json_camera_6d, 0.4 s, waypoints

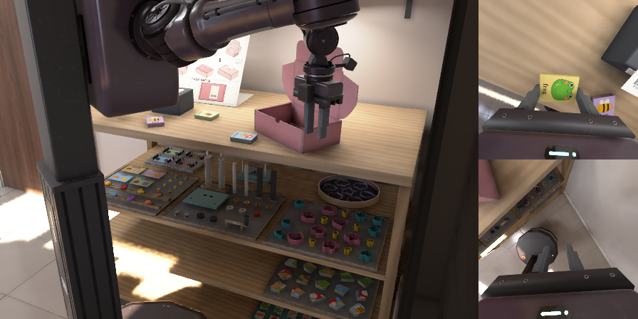R 175 -67 1036, 2 92 40, 56 33 -76, 32. L -416 -201 1571, 1 92 40, 100 1 -3, 68. Base. Camera 506, 0 -92 -40
{"right": {"position": [0.175, -0.067, 1.036], "rotation": [0.830, -0.236, 0.506, 0.558, 0.326, -0.763], "gripper": 0.032}, "left": {"position": [-0.416, -0.201, 1.571], "rotation": [0.030, -0.399, 0.917, 1.000, 0.005, -0.031], "gripper": 0.068}, "base": [0.000, 0.000, 0.000]}

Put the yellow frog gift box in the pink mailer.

{"right": {"position": [0.176, -0.066, 1.036], "rotation": [0.830, -0.236, 0.505, 0.558, 0.328, -0.762], "gripper": 0.032}, "left": {"position": [-0.273, -0.252, 1.516], "rotation": [-0.149, -0.269, 0.952, 0.975, -0.197, 0.097], "gripper": 0.064}, "base": [0.000, 0.000, 0.000]}
